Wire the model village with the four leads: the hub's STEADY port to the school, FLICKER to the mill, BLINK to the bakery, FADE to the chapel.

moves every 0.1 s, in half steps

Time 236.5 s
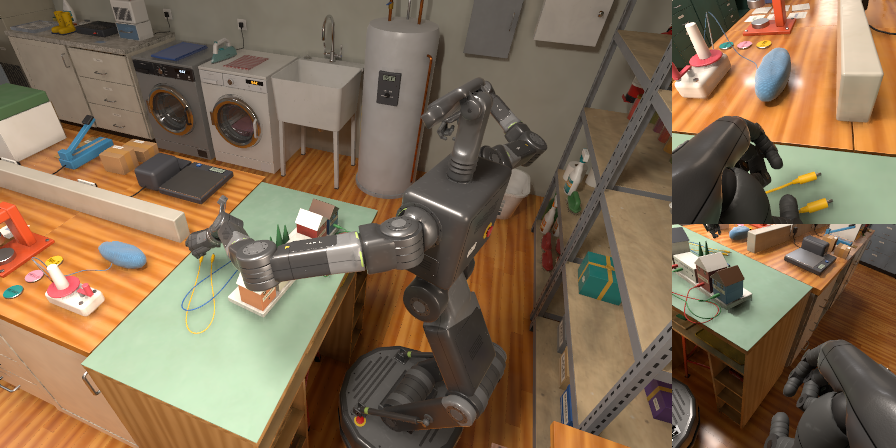C539 R617682607494591460401500515008t518530606i518564608m506543574r490540566l478539560e671662557 L396729495493588546599500515016t516475606i517432608m506456574r490459566l479461559e462664410

L499530496t500502500i500503500m501500500r500501500l500500501
Lt501498501m500500501r500500501l500500501
Lt500500501i500500501m500500501r500500501
L500498498t501491497i502508496m500500498r500499498l501499498
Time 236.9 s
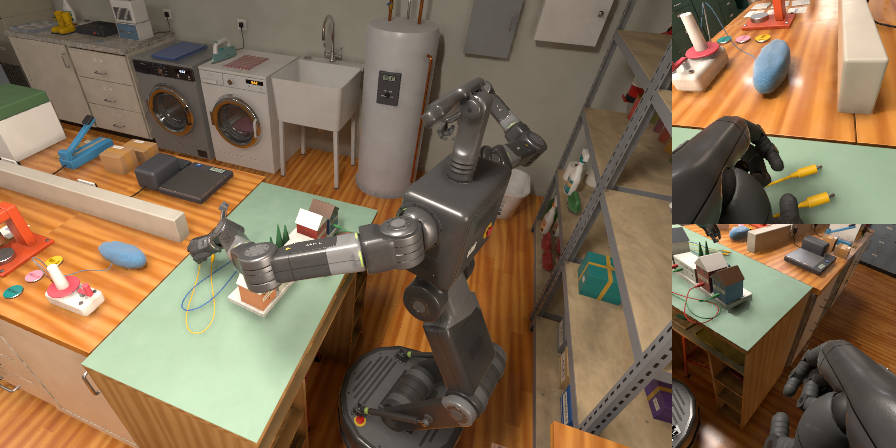C539 R617682607494591460401500515008t518530606i518564608m506543574r490540566l478539560e671662557 L396733495493588546599500515013t517474607i517435608m506457574r490460566l478461560e462666411

Lt500499500i500499500m500500501r499500500l501500500
Lt500500501i499498501m500500501r500500501
L500504502
L499514506500502500500
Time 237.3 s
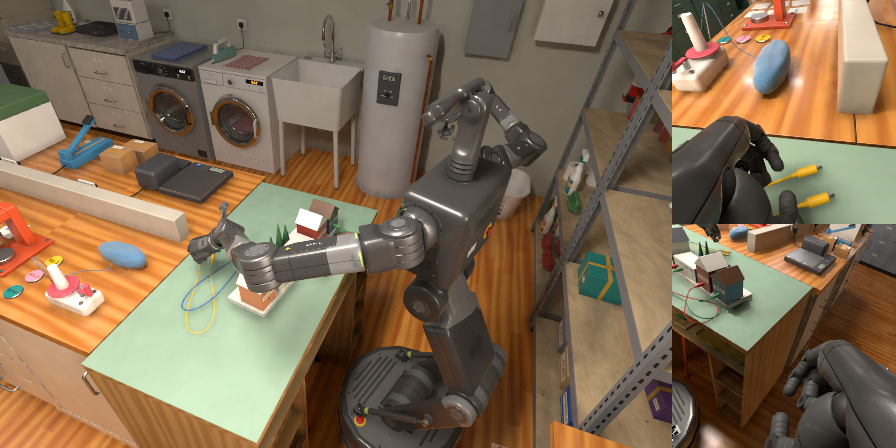C539 R618682607494591460401500515008t518530606i518564608m506543574r490540566l478539560e671662557 L396733495493588546599500515011t517471607i517435607m506457574r490460566l479461560e462666411

L499526515500504500500
L499534521500504500500
L499540525500506500500
L499542523500506500500
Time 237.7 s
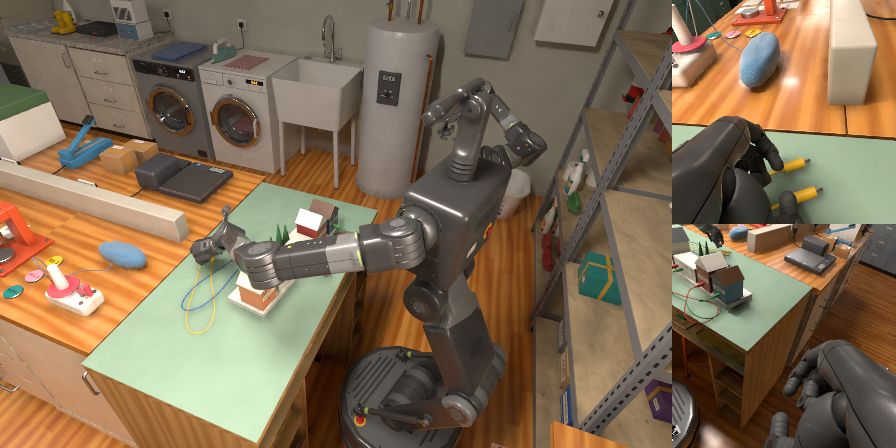C539 R618682607494591460401500515008t518530606i518564608m506543574r490540566l478539560e671662557 L396740499495588546599500512011t517472607i517434608m506457574r490460566l479461560e463670417

L498536517
L500530508500502500500
L500524502
L502518500
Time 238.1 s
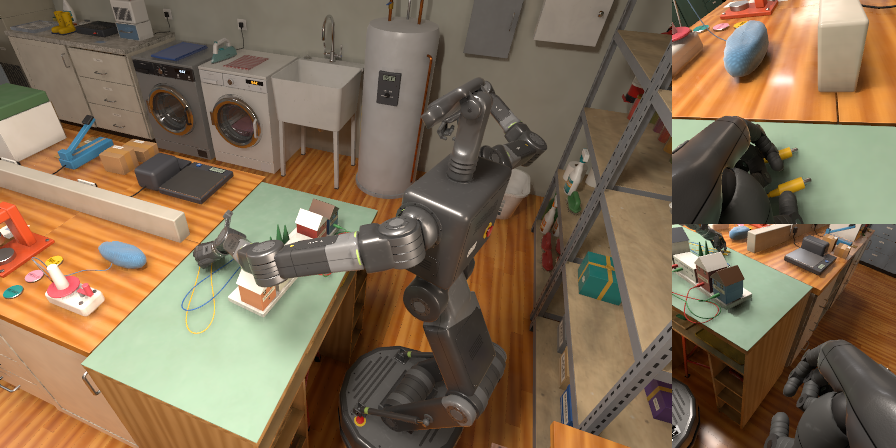C539 R617682607494591460401500515008t518530606i518564608m506543574r490540566l478539560e671662557 L396746502496589546600500510011t517472607i517434608m506457574r490460566l479461560e464673422

L506516499
L510514500
L512512499
L510512498
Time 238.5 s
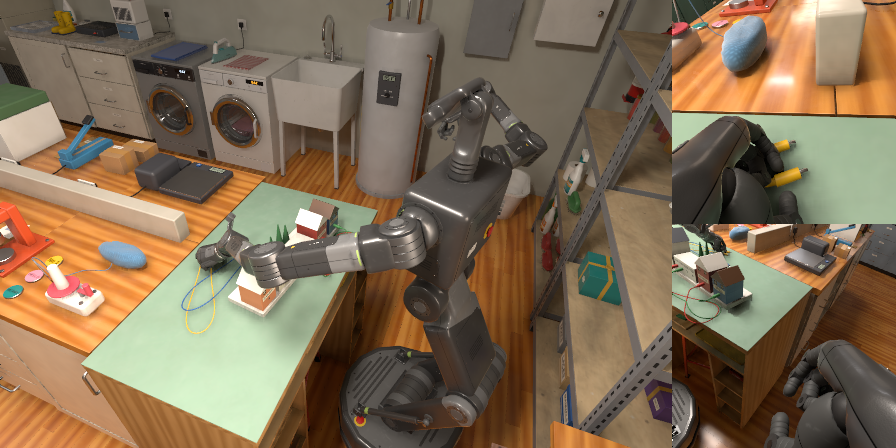C539 R618682607494591460401500515008t518530606i518564608m506543574r490540566l478539560e671662557 L398749502495588546600500510011t517472607i517435607m506457574r490460566l479461560e465675422

L504508499
hold
hold
Lt500495500i500505500
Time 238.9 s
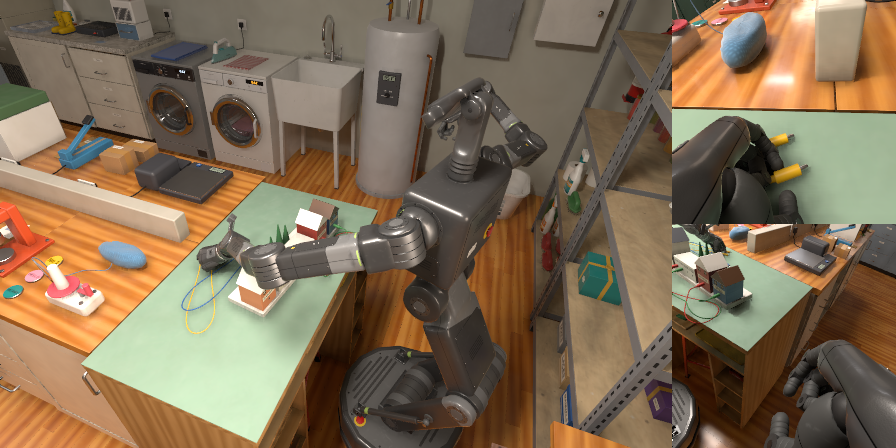C539 R618682606494591460401500515008t518530606i518564608m506543574r490540566l478539560e671662557 L398750502496588546600500510011t517471606i517434608m506457574r490460566l479461560e465675422

hold
Li501505500
Li501505500
Li501505500
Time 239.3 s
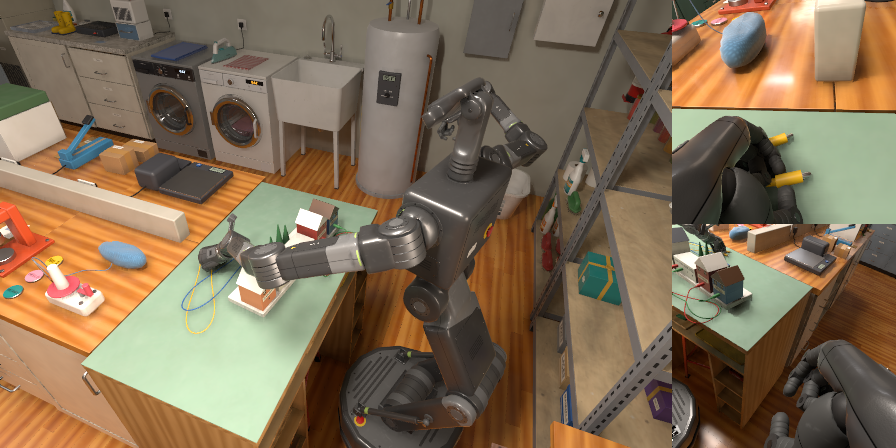C539 R618682607494591460401500515008t518530606i518564608m506543574r490540566l478539560e671662557 L399750502496588546600500510003t518467606i518440608m506457574r490460566l479461560e465675422

Lt500499500i500505500
Li499500500
Lt500497498i500504498m500500499r500500499l500500499
Lt501492496i502508496m500500497r500500497l500500497
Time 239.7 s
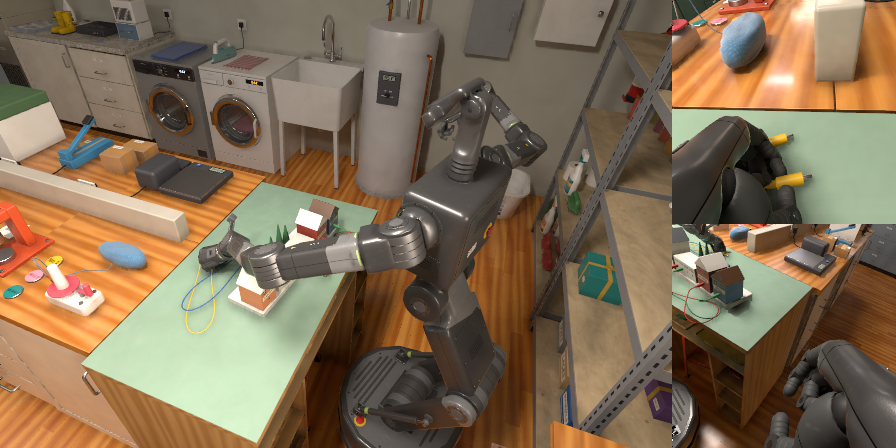C539 R618682607494591460401500515008t518530606i518564608m506543574r490540566l478539560e671662557 L399750502496588546600500510001t518466606i518442608m506457574r490460566l479461560e465675422

Lt501489494i502512493
Lt500493497i501508496m500500497r500500497l501500497
Lt500494497i501506497m500500497r500500497l501499497
Lt500495498i501505498m500500497r500500497
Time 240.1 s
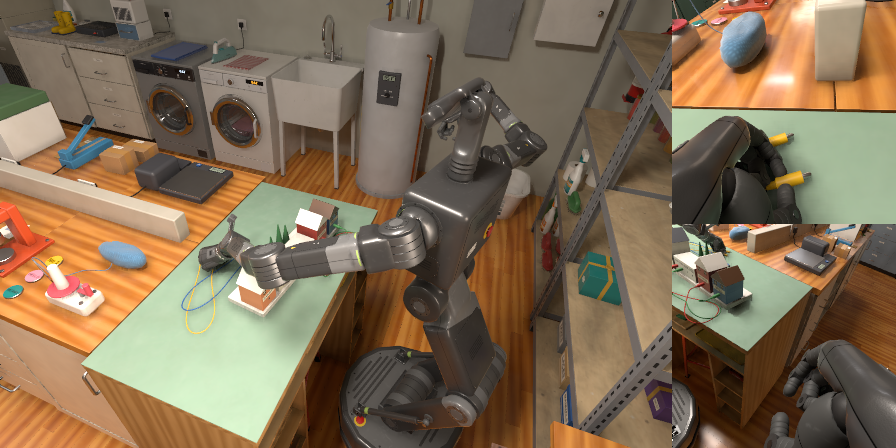C539 R617682607494591460401500515008t518530606i518564608m506543574r490540566l478539560e671662557 L399750502496589546600500510000t518465606i519444607m506456570r490460562l479461556e465676422

Lt500494497i501506497m500500497r500500497l500500498
Lt500493497i501507497m500500497r500500497l500500498
Lt501491496i502508496m500500497l500500498
Lt500493497i501507497m500500497r500499497l500499498
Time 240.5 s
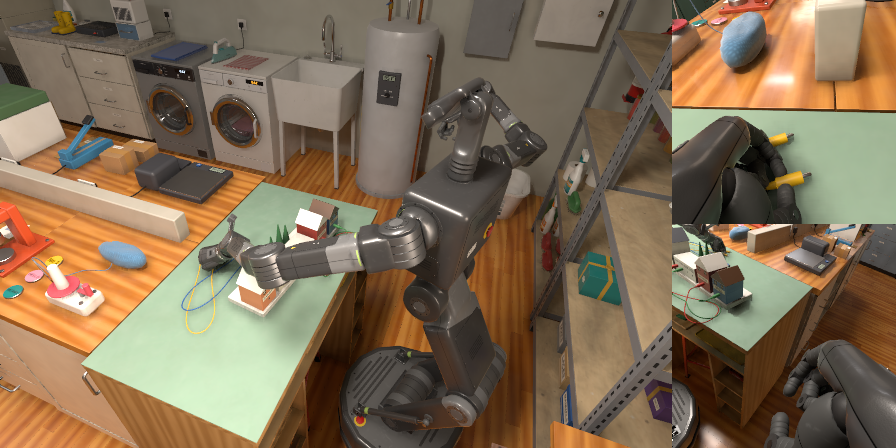C539 R618682607494591460401500515008t518530606i518564608m506543574r490540566l478539560e671662557 L399750502496589546600500510000t518465606i519444607m506456566r490460559l479460553e465676422

Lt500492496i501508496m500500497
Lt500493496i501507496m500499498l500499499
L500498498t501492496i502508496m500499498r499499499l500499499
L500492498t501490495i502509495m500499499
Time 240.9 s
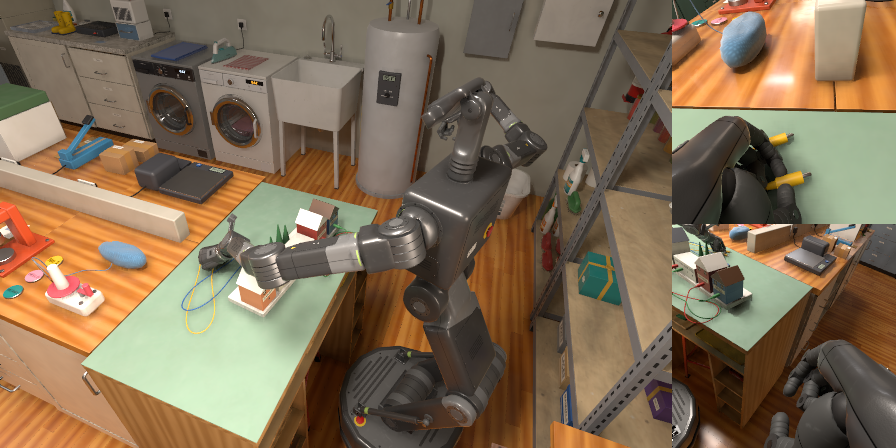C539 R618682607494591460401500515008t518530606i518564608m506543574r490540566l478539560e671662557 L399750502496589546600500510001t518465606i519444607m506456563r490459557l478459551e465675422

L500484498t500494497i501506497r500499499l500499499
L500474498t500496498i500504498r500498499
L500466498
L498464498
